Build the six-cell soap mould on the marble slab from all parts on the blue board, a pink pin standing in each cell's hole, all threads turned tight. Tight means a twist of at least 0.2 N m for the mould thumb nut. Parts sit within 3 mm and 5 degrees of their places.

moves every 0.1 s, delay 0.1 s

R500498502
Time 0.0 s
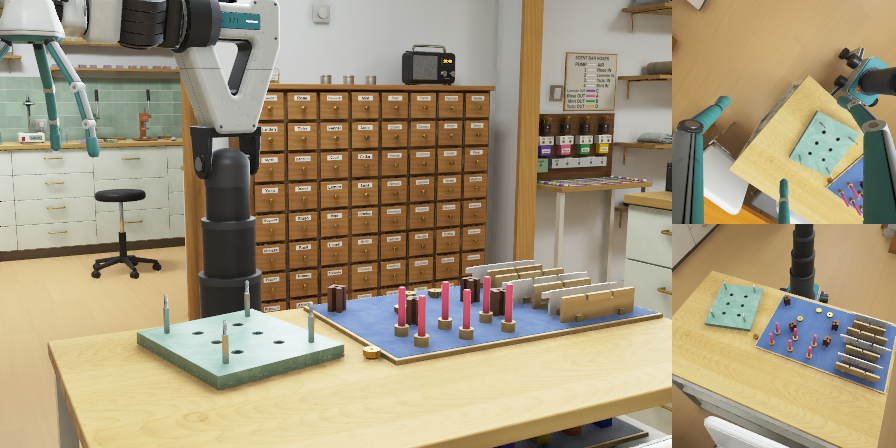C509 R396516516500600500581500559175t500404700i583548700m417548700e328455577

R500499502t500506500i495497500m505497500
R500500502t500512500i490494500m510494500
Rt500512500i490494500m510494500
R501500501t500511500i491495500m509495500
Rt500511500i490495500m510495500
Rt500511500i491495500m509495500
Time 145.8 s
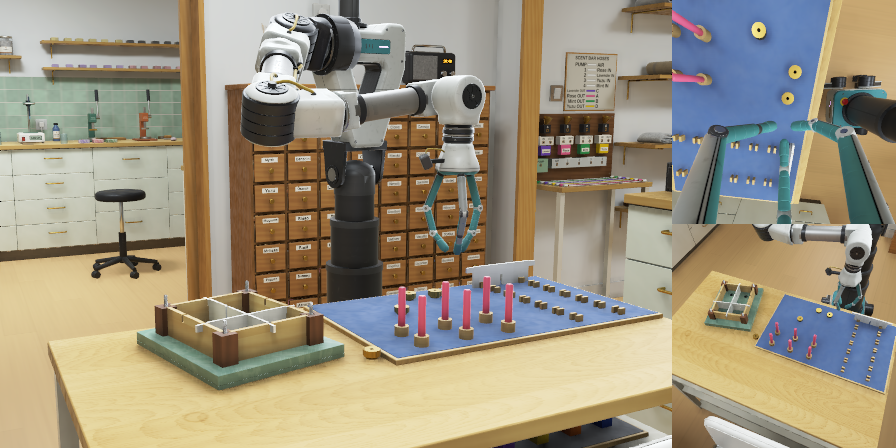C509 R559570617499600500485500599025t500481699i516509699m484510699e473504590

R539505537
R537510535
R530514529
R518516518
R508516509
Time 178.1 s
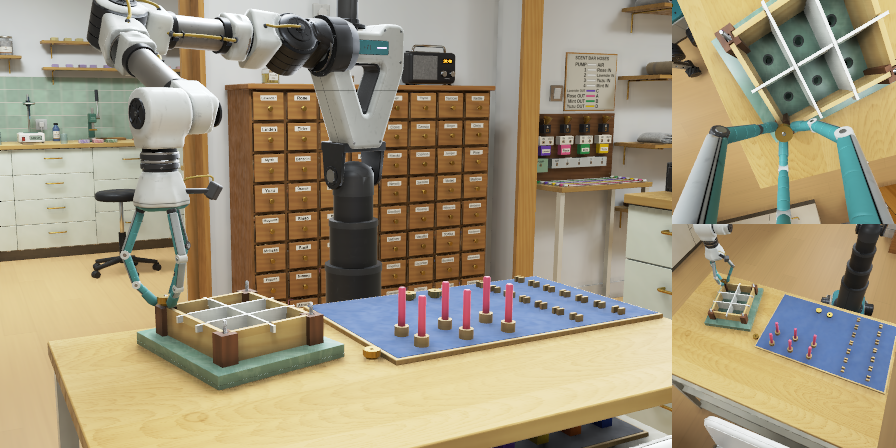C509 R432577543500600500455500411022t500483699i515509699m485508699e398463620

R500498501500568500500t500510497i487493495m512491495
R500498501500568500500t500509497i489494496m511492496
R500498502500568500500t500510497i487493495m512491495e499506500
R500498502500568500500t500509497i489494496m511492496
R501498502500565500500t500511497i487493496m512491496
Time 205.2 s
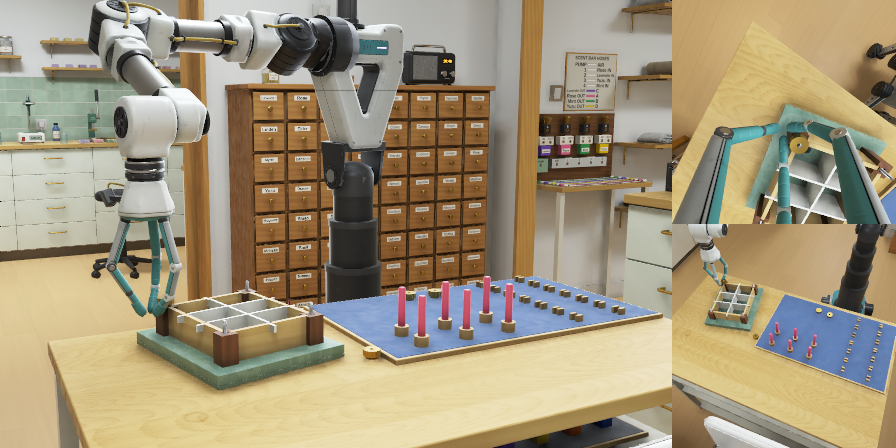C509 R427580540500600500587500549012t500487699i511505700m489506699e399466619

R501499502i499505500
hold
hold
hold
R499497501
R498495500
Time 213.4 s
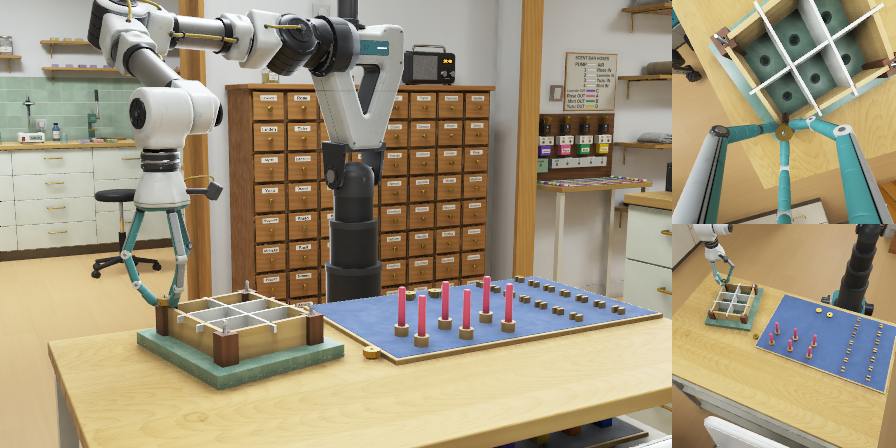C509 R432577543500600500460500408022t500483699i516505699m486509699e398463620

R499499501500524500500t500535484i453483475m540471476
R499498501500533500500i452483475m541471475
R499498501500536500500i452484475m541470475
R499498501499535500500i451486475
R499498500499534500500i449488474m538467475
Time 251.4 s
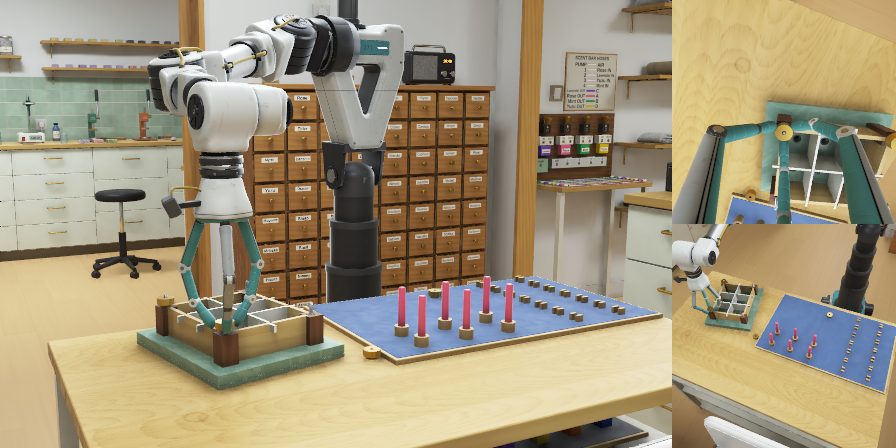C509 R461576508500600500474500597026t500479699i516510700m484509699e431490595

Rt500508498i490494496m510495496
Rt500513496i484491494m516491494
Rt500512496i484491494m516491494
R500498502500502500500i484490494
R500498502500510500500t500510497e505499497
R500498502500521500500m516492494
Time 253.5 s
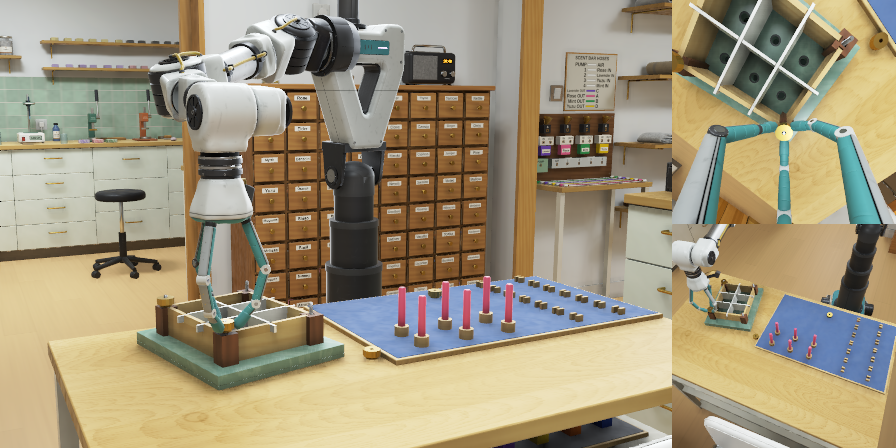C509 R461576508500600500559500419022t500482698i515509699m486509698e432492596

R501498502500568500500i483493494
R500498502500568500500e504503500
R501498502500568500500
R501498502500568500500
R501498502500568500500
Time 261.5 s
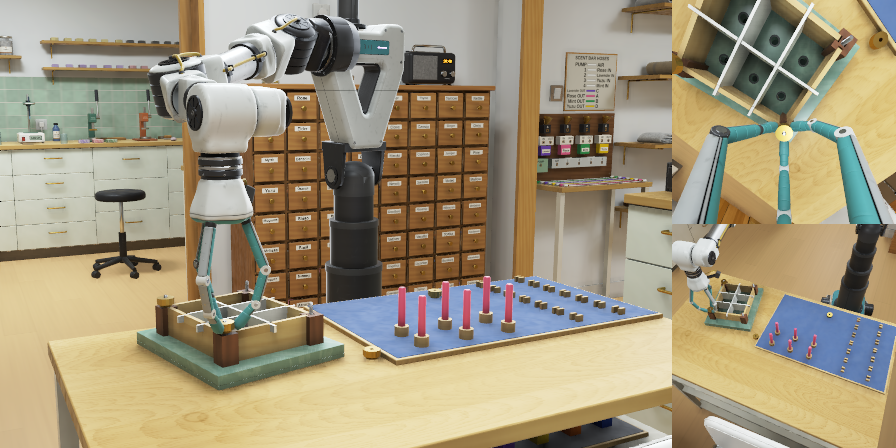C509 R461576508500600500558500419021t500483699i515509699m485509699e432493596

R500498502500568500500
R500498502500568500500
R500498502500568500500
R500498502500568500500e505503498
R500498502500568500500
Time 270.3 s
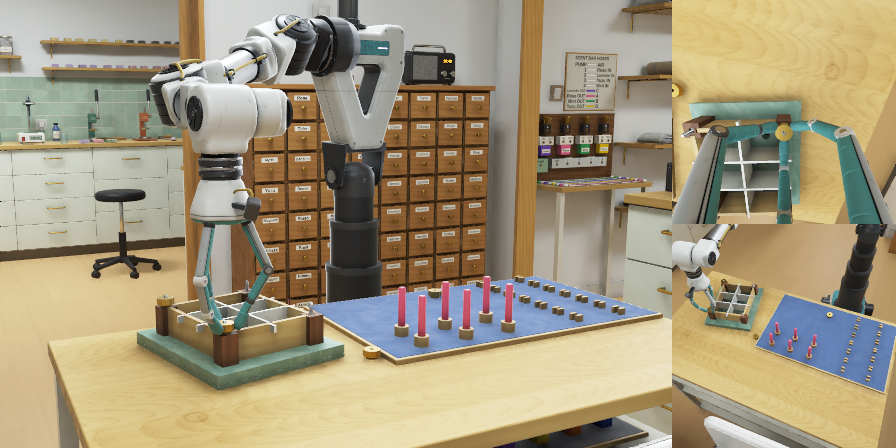C509 R461576508500600500400500497022t500483699i515509699m485509699e432496597

R500498502500556500500
R500498502500534500500
R500498502500514500500
hold
hold
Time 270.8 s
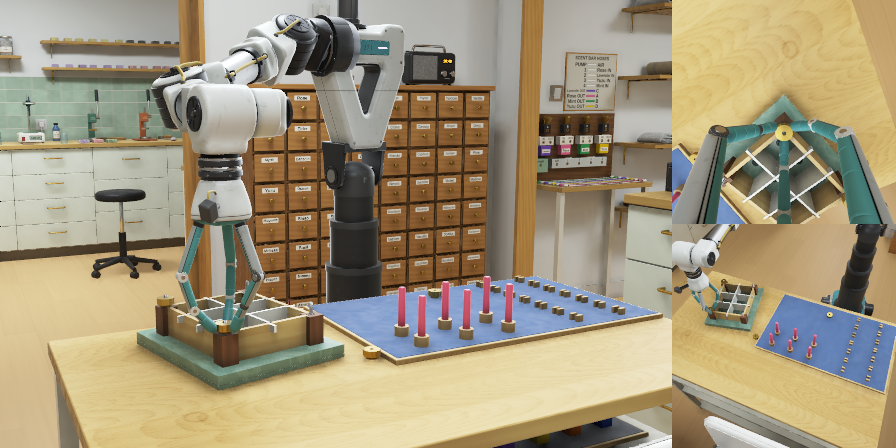C509 R461576508500600500416500555022t500483699i515509699m485509699e433497597

Rt500512496m515488493
R500498502500498500500t500506498i490496497m508494497
R500498502500494500500t500501500i500500501m500501500
R500498502500492500500t500499500i501501500m500501500
R500498502499491500500t500499500i501501500m499501500
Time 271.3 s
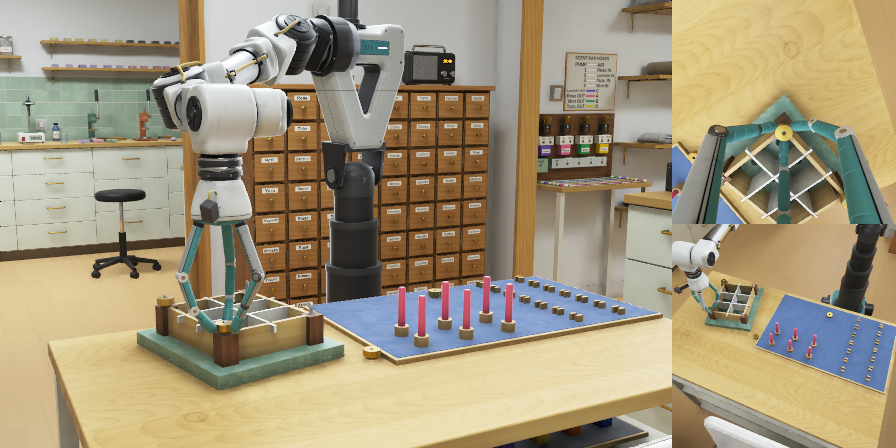C509 R461576508500600500414500551024t500482699i516509700m484509699e433497596

R500499502499480500500t500498500i502501500m499501500
R500498502500461500500t500498500i502501500m498502500
R500498502500443500500t500495500i505502500m495503500
R501498501500434500500i504502500
R500498502500432500500e503495497
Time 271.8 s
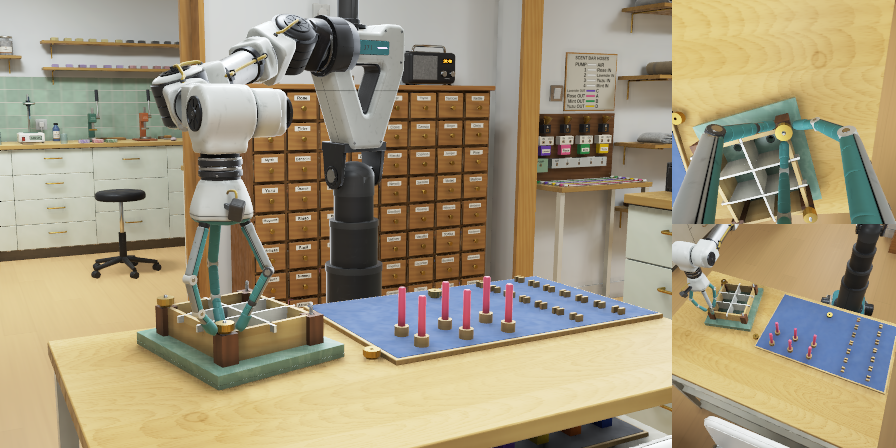C509 R461576508500600500400500503034t500477699i520511700m480512699e433497596

R500498502500432500500
R500498502500432500500
R501498502500431500500
R500498502500431500500
R500498502500431500500
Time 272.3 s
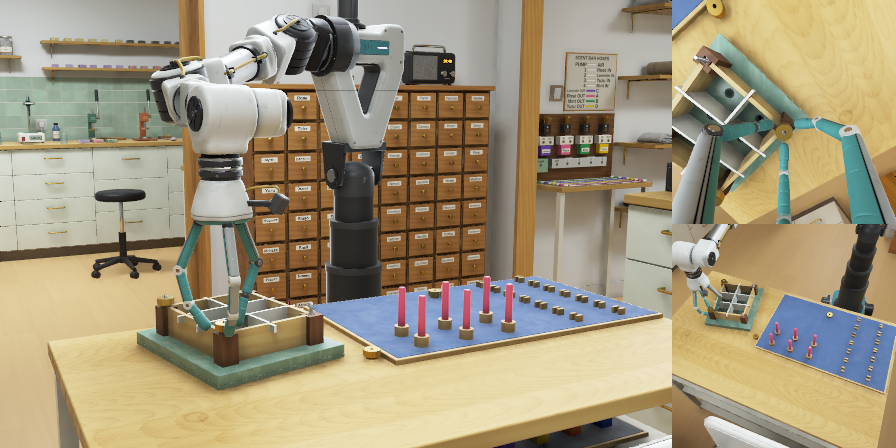C509 R461576508500600500447500415037t500475699i522512700m478513699e432495596

R500498502500432499500e503496497
R501498502500431500500
R500498502500431500500
R500498502500431500500
R500498502500432500500
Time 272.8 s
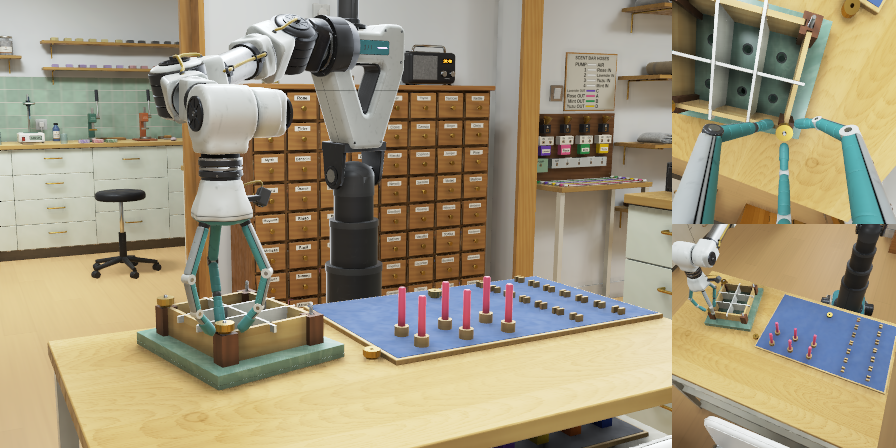C509 R461576508500600500547500412037t500475699i522512700m478513699e432493596

R501498501500432500500
R501498502500431500500e504497497
R501498502500431500500
R500498502500431500500
R500498502500432500500
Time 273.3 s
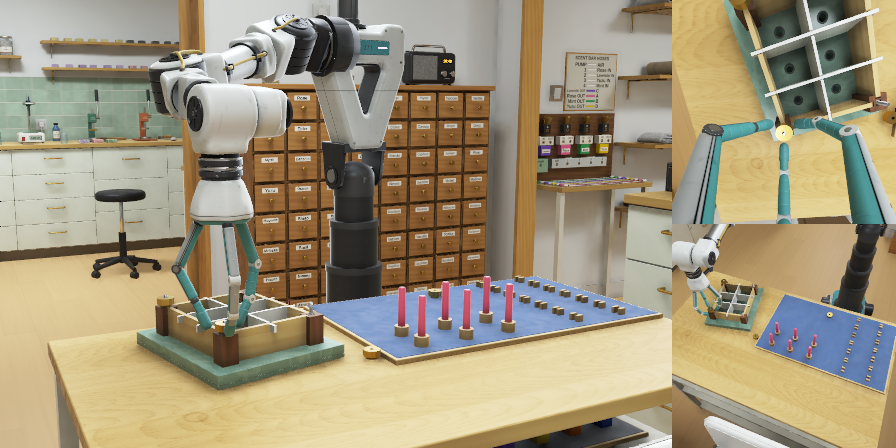C509 R461576508500600500600500496037t500475699i522512700m478513699e432492596

R500498502500432500500
R501498502500431500500
R500498502500431500500
R500498502500431500500e503497499
R500499502500432500500
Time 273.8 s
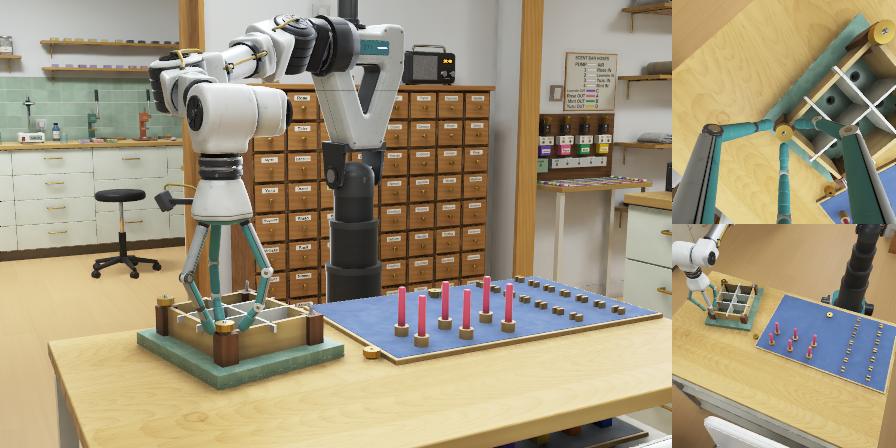C509 R461576508500600500554500584037t500475699i522512700m478513699e432491595

R500498502500432500500
R500498502500444500500
R501498501499466499500
R500498502499486499500
R500498502
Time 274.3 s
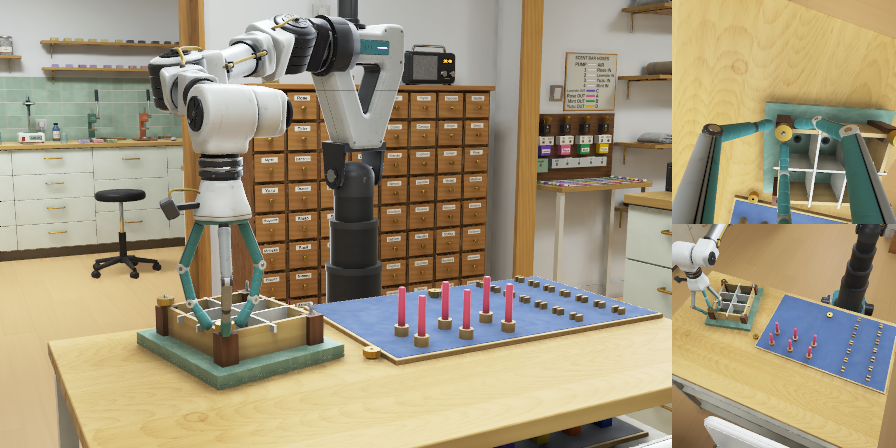C509 R461576508500600500477500597037t500475699i522512700m478513699e431490595

R500498502
hold
Rt500504501i495497500m504497500
hold
Rt500504500i495497500m504498500
Rt500506500i495497500m504498500
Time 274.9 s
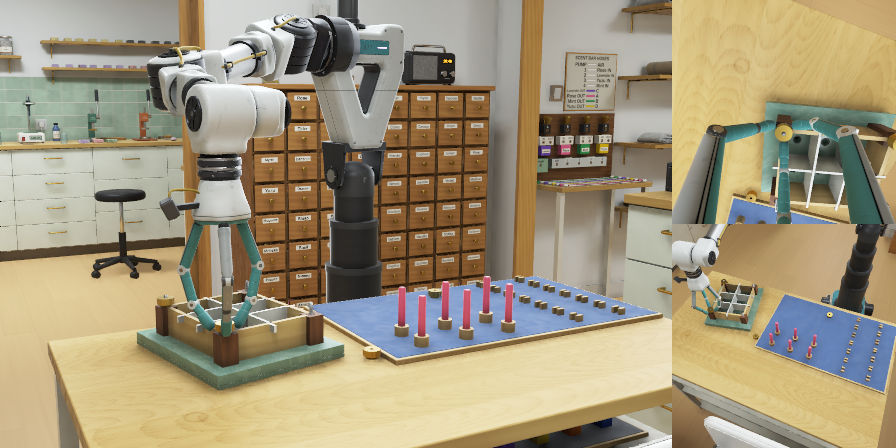C509 R461576508500600500476500597029t500479700i517510700m481510699e431490595

Rt500506500i495498500m504498500
Rt500505500i499500500m504498500
Rt500504499i495497498m504498499
Rt500508496i488493495m510494496
Rt500510496i485491494m512492495
Ri486492495
R501498502500505501500
R501498502500514500500m511493496
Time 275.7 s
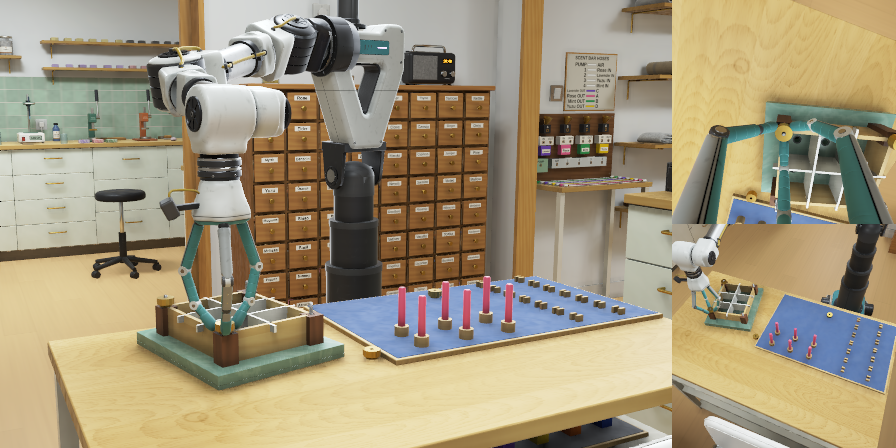C509 R461576508500600500476500597022t500483699i515508699m485509699e431490595

R501498502500531500500i487493496
R501498502500550500500
R501498502500564500500e506502497
R501498502500570500500
R500498502500572500500t500510497i485493495m512492496
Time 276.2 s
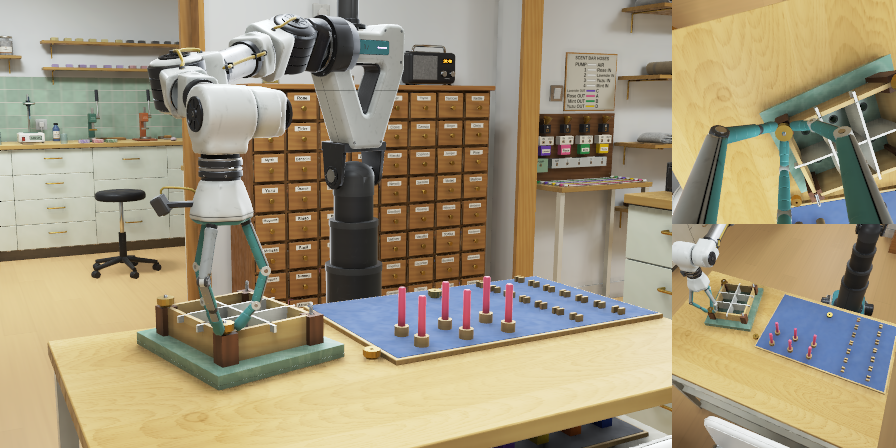C509 R461576508500600500538500593022t500483699i515508700m485509699e431491595

R500498502500573500500t500512497i483492494m513491495
R500498502500574500500t500513496i482491493m515490494
R501498502500574500500t500514496i481490493m516489494e505503498
R501498502500573500500
R501498501500573500500
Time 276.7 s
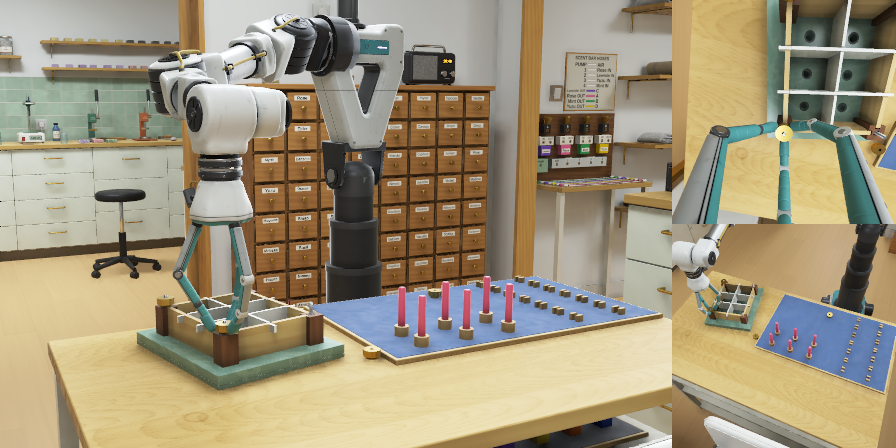C509 R461576508500600500600500508021t500483699i515508700m485509699e431492596

R500498501500573500500
R500498501500573500500
R500498502500573500500
R500498502500573500500e505503498
R500498502500573500500
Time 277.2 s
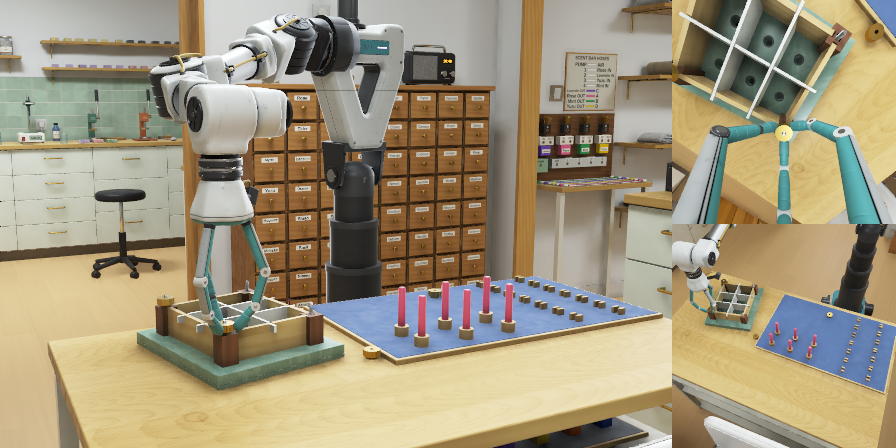C509 R461576508500600500552500414021t500483699i515508700m485509699e432493596

R500498502500573500500
R500498502500560500500t500511497i484492494m513491495
R500498502500537500500t500509497i486494495m510492496
hold
Rt500510497i484494495m511491496
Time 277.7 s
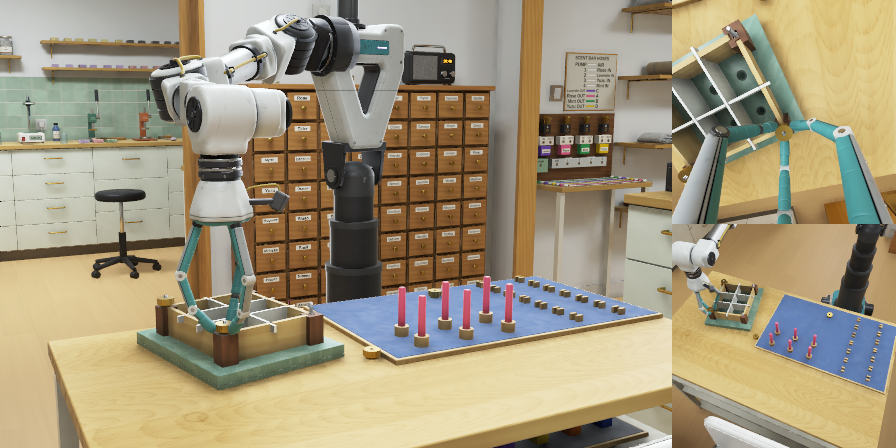C509 R461577508500600500469500405022t500483699i515507700m485510699e432494596

Rt500512497i482493494m512489495
Rt500513496i480492493m514488494
R500498502500506500500t500522492i469486487m525482488
R499498502500518500500t500533486i457479477m537475479
R499498502500529500500t500533485i456479476m538474478
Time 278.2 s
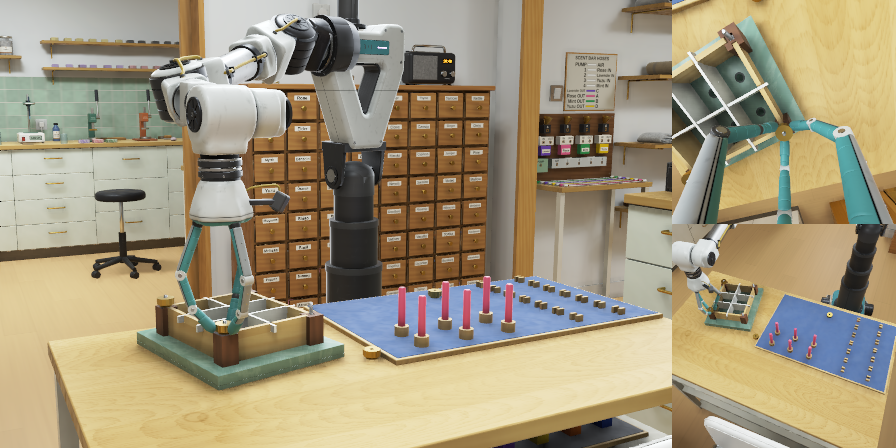C509 R461577508500600500464501407021t500484699i515507700m486510699e432494596

R499498503500535501500
R499498503500535501500m536473478e503500499
R499498503500534501500i455481476m535471478
R499497503499531500500
R499497503500528500500t501532487i452484476m532469480
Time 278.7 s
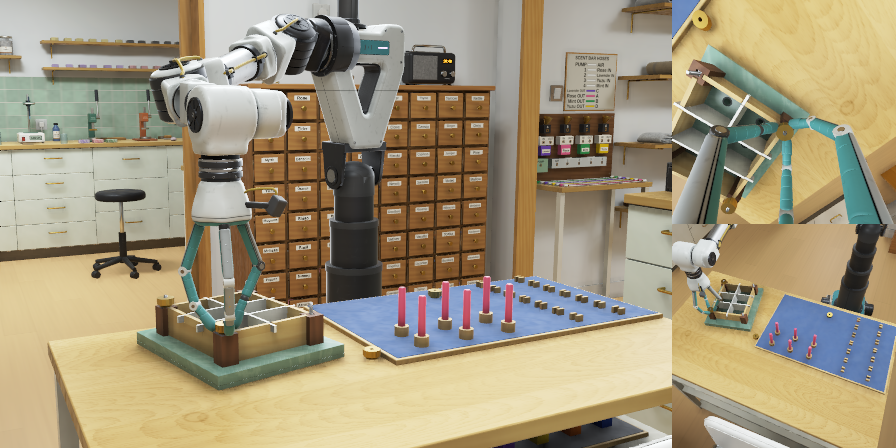C509 R461577508500600500424500435020t500484698i517504699m489512698e432495596

R498497504500524500500i452486476m531466479
R498497504500521500500t501531487i451488476m530464479
R498497505500518500500t501531487i450491476m527462479
R499497504500515501500t501531487i449493476m525460479
R499497504500511501500t501531487i448495476m524458479
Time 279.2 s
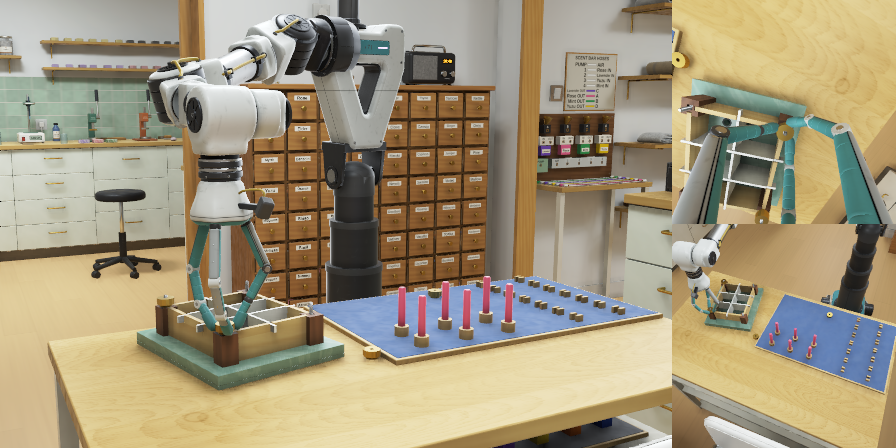C509 R461577508501600500407501464020t500485698i518501699m493515698e431495597

Rt501531487i447496476m524457479
Rt501531487i447496475m524456478
Rt501531487i446497475m524455478
Rt502531487i446498475m523454477
Rt502531487i445499475m523452477
Rt501516494i470498490m518479490
Rt500501500i500500501m500500501
Rt500499500i501500500m499501500
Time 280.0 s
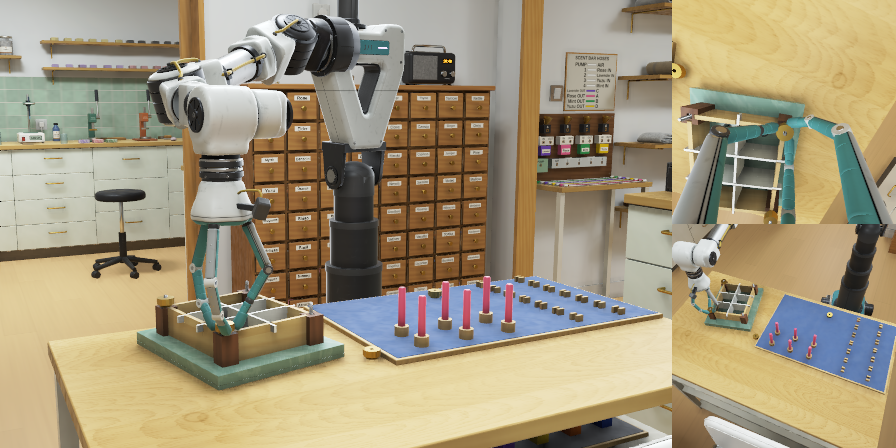C509 R461577508500600500404500470021t500485698i518501699m492515698e431495597

R498498504t500499500i500501500m498500500
Rt500499500i499502499m497500500
Rt500498500i499502499m497501500
Rt500493500i502508499m492501500
Rt500492501i502509500m491498501
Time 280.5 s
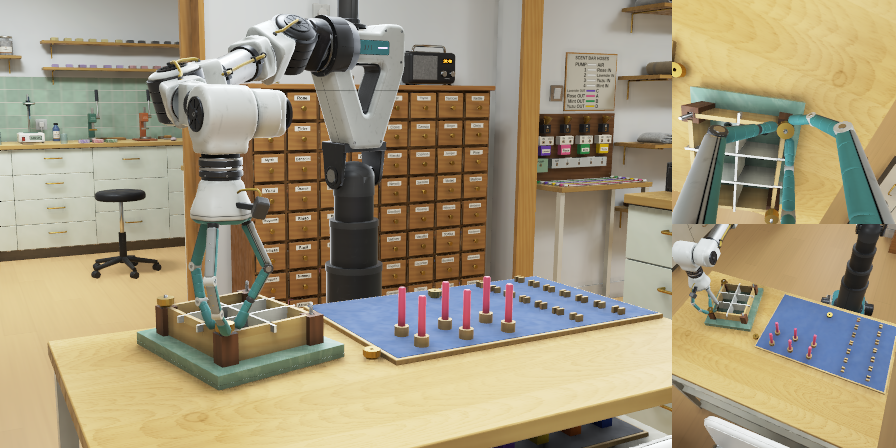C509 R460577509500600500404500471028t500482699i523502700m490516698e431495597

Rt500495501i501510500m492497501
Ri499505500m495497501
Ri498502500
hold
Rm499500500
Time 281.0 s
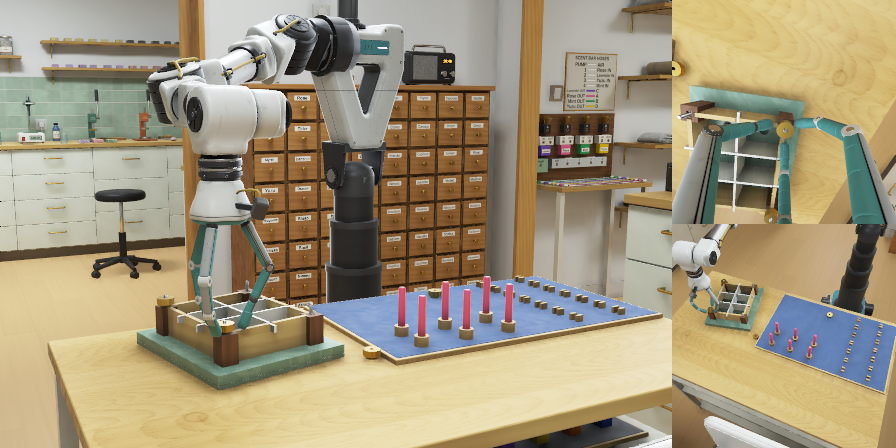C509 R460577509500600500404500471038t500474699i522513699m479513699e431495597

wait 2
R501498500t500505500i496498500m504497500
R502498499
Rt500505500i496498500
R502498501500501500500t500505500i496498500m504498500
R501497502500507500500t500505500i496498500m504498500
R500497503500513500500t500505500i500500501m504498500
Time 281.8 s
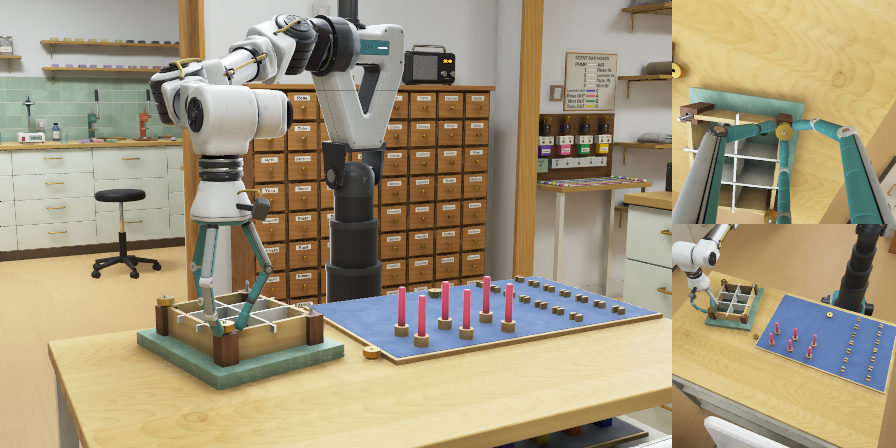C509 R461577508500600500404500471027t500481699i518510699m483510699e432496596

R500498503500518500500t500499500m500499500
R500498504500520500500t500513495i483491493m514491494
R500498503500520500500t500523491i469483486m526484488
R501498503500520500500t500522492i472485488m524486489
R501498503499519500500t500524491i468483485m526484488
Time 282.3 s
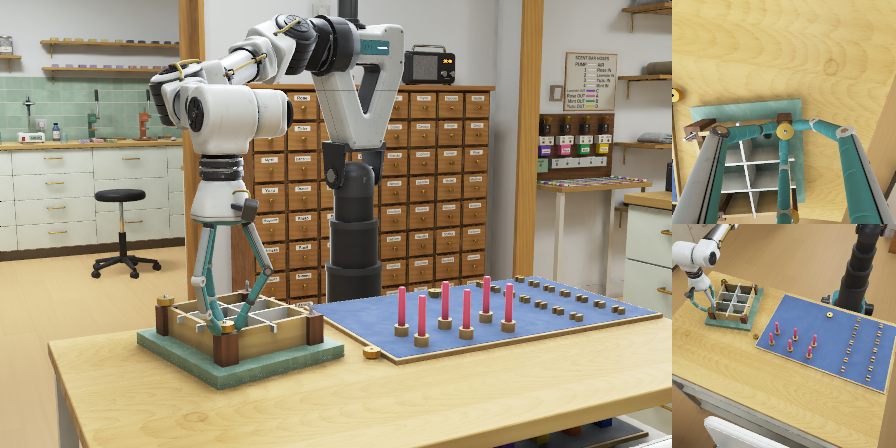C509 R461577508500600500400500495021t500484699i518510700m488508698e432496597

R501498503499518500500t500527489i463481482m528482485
R501497503500517500500t500529488i457480479m530478483
R501497503500516500500t500532486i452479475m533475480
R501497503500514500500i451480475m532474480
R501497504500512500500i452483477m531472481
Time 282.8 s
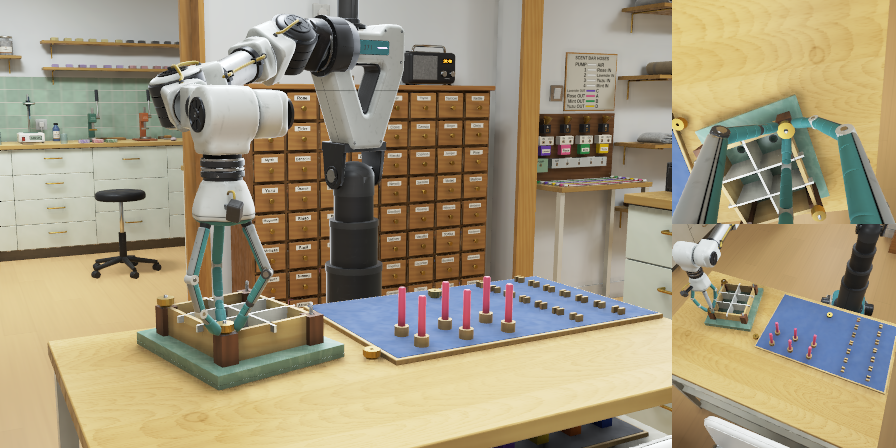C509 R461577509500600500402500522020t500485698i520507699m491510698e432497597

Rm530471481
R501497503500504500500i450486476m528470481
hold
Rt501531487i448488476m527469481
R500497503
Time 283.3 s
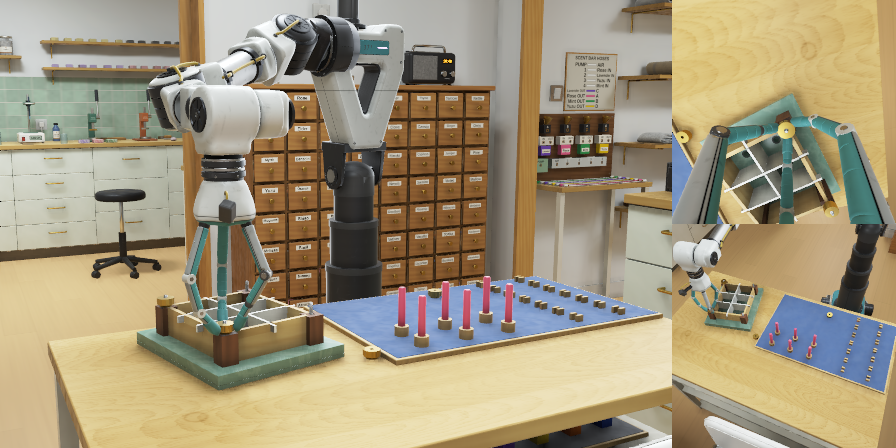C509 R461577509500600500405500533020t500485698i521506699m493511698e432497597

Rt501524491i462485484m524480487
Rt500508497i486497496m507491496
Rt500499500i500501500m499500500
Rt500499500i500501500m498500500
Rt500499500i500501500m498500500
Rt500498500i500502500m498501500
Rt500495500i502504500m493503501
Rt500493500i501507499m490502501
Rt500495501i500506500m491501501
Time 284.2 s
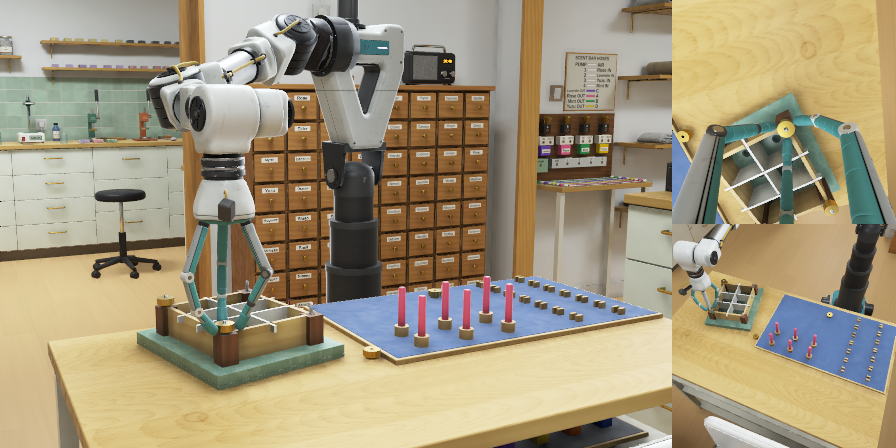C509 R461576509500600500406500533031t500479698i525509700m487514698e431497597

Rt500497501i498503500m494499501
Ri497500500m497499501
R500498499m498499500
R499498497m499500500
Rm499500500
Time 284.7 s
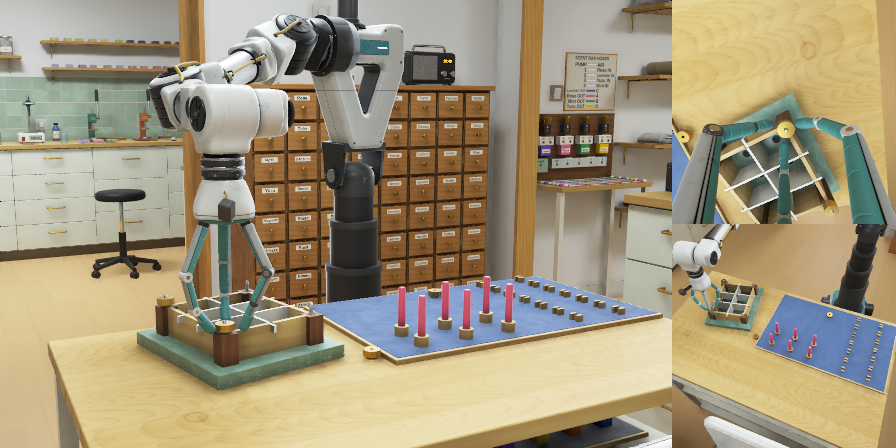C509 R461576509500600500405500533038t500475699i523513699m479513699e432497597

hold
hold
hold
hold
R500499501500476500500e504496497
R500499501500455500500
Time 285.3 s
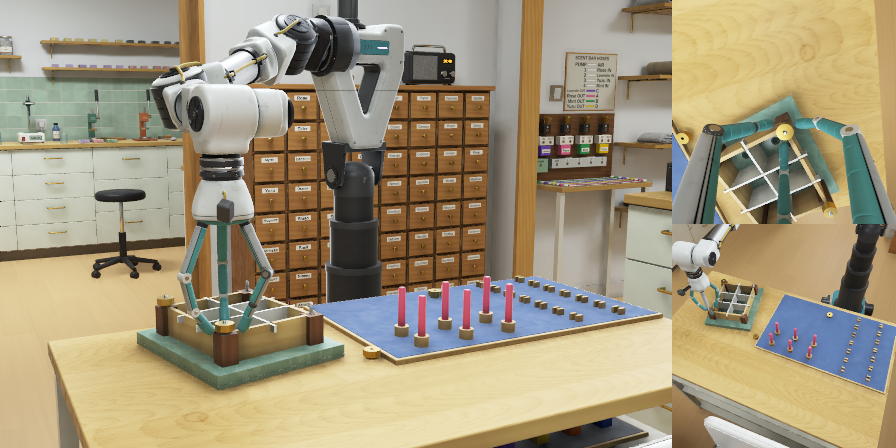C509 R461576508500600500405500532038t500475699i522513699m478513699e433497597

R499498500500458500500
R500498502500477500500
hold
hold
hold
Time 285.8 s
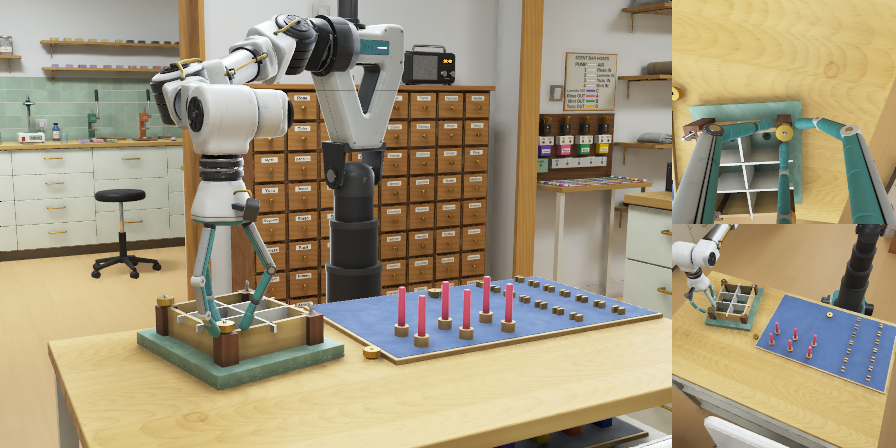C509 R461577508500600500401500490038t500475699i522513699m478513699e433496596

Rt500502500i498499500m502499500
Rt500505500i496498500m504497500
Ri496498500
Rt500505500i496498500m504498500
Rt500505500i496498500m504498500
Rt500505500i496498500m504498500
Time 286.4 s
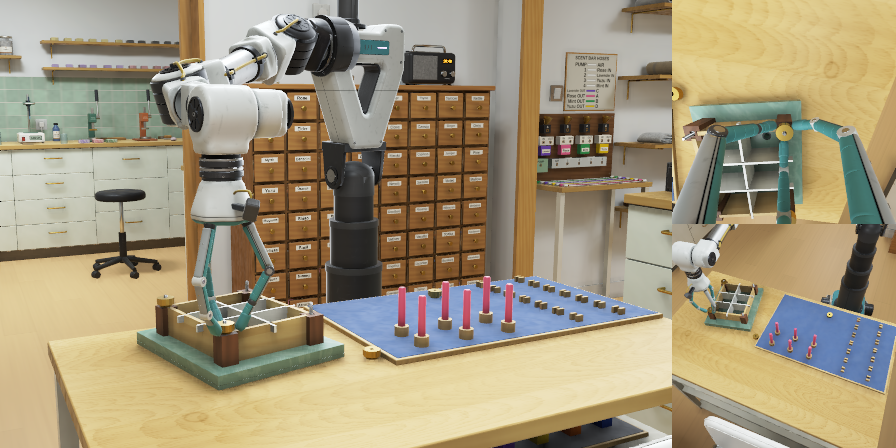C509 R461577508500600500401500490027t500481699i518510699m483510699e433496596

Rt500499500i499500500m504498500
Rt500511496i485491494m515492494
Rt500524490i470482486m530483486
Rt500526489i468481484m532482484
R500498501t500523491i471482486m529484486
Rt500522492
R500498502500501500500i472481487
R500498502500507500500t500524491i470480486m532483485
R500498503500515500500t500527490i467478483m536481482
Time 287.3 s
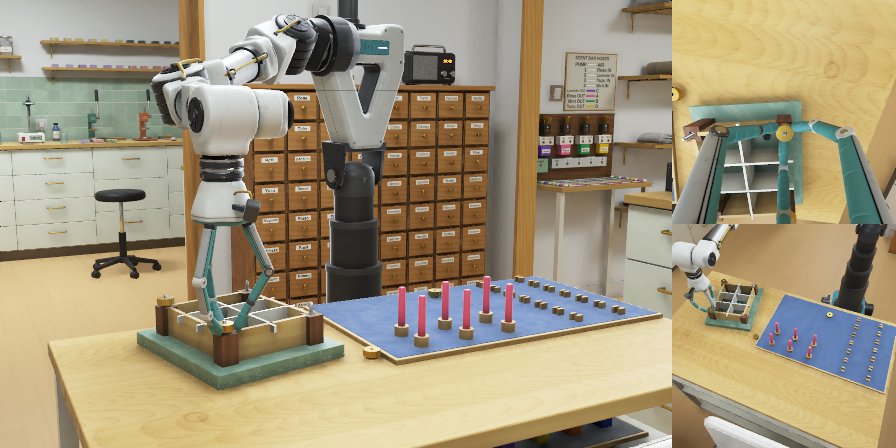C509 R461577508500600500400500490021t500484698i515510699m485508699e433496596

R500498504499520500500t500530488i463476480m539479479
R500498504499522500500t500531486i460476478m540477477
R500498504500523500500t500531487i458477478m538476478
R501497504500523500500i457480478m536475479
R501497503500522500500i456482478m534473480
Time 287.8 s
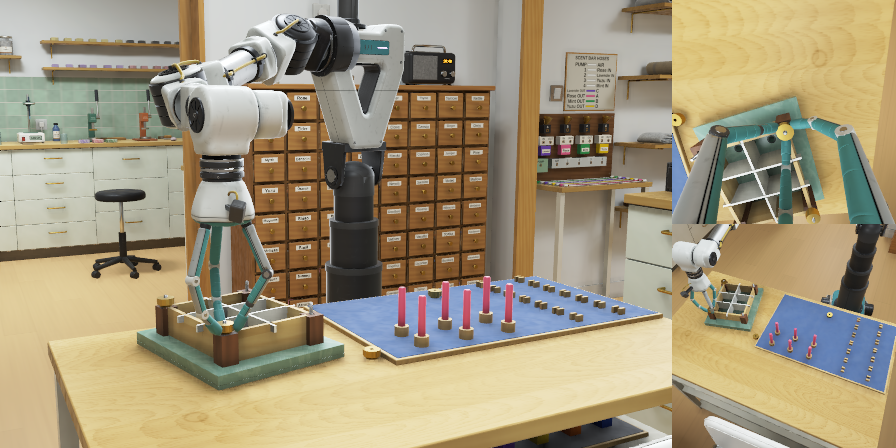C509 R461577508500600500402500518020t500485698i518506699m490511698e432497597

R501497503500521500500i454484478m531471480
R502497503500519500500i452486478m529470481
R502497503500518500500i451488478m527468481
R502497503500516500500i450490477m526467481
R501497503500513500500t501530487i448492477m525465481
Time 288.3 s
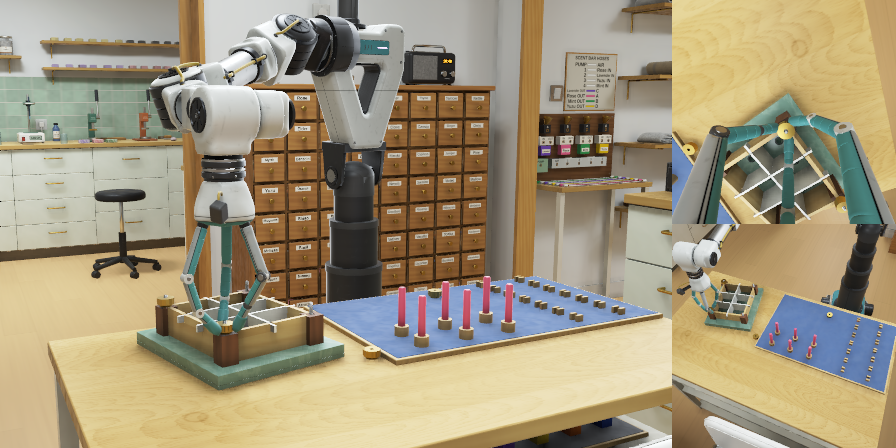C509 R461577509500600500412500547021t500485698i521502699m494513698e432498597

R501497503500508500500t501530487i447494477m523464481
Rt501530488i446495477m522462481
R501497503500502500500t501530487i446496476m522461480
Rt501530487i445497476m521460480
Rt501530488i444498476m521459480
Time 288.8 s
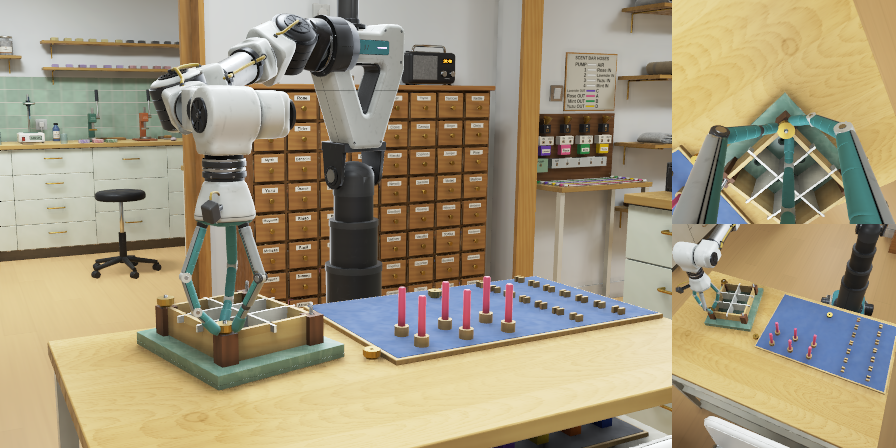C509 R462577509500600500418500557021t500485698i521502699m494513697e432498597

Rt501523491i456493482m521471485
Rt500508498i486498497m507490497
Rt500499500i501500500m500501500
Rt500499500i500501500m498500500
Rt500498500i500502500m497500500
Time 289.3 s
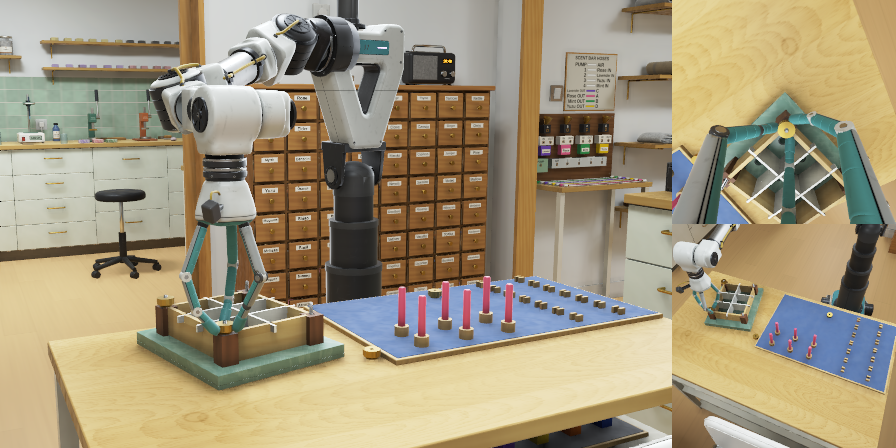C509 R462577509500600500418500557025t500484698i525501699m494514698e432498597

Rt500498500i500502500m497500500
Rt500494500i501505500m493502500
Rt500493501i500508500m489501501
Rt500495501i499508499m490500501
Ri498506500m493498501
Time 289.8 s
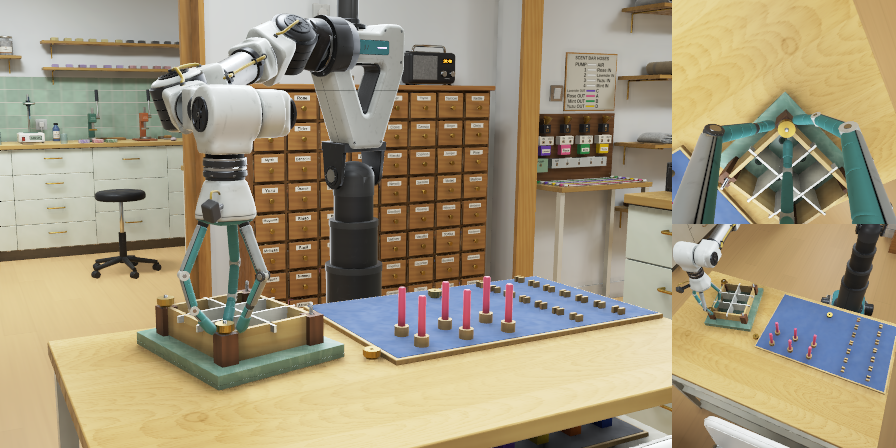C509 R462577509500600500418500558036t500477699i526509699m484515698e432498597

Rt500499501i497502500m496498501
R498498500
R497498498i498500500
hold
hold
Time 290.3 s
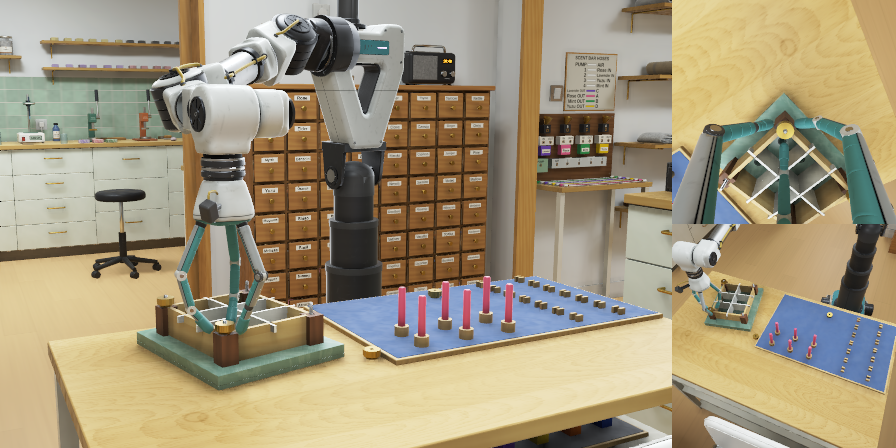C509 R461576508500600500418500558038t500475700i522512699m478513700e433498597

hold
R500497501
R500496501
R500491501e502495497
R500484503
R498476505
